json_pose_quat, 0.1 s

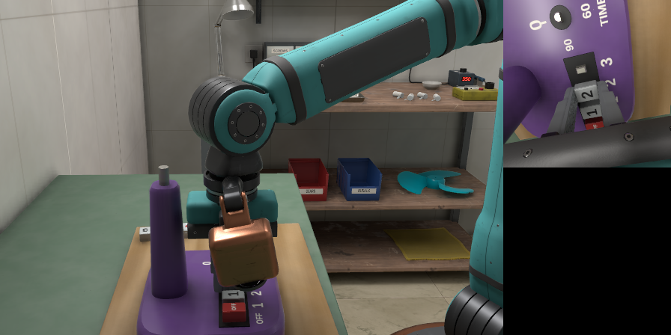R 610 12 67, 0 0 -100, -93 37 0, 28. Camera 846 565 425, -41 -86 -32, -90 43 0
{"arm": {"position": [0.610, 0.012, 0.067], "rotation": [0.001, 0.559, -0.829, 0.000], "gripper": 0.028}}

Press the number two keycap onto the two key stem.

{"arm": {"position": [0.609, 0.012, 0.045], "gripper": 0.000}}
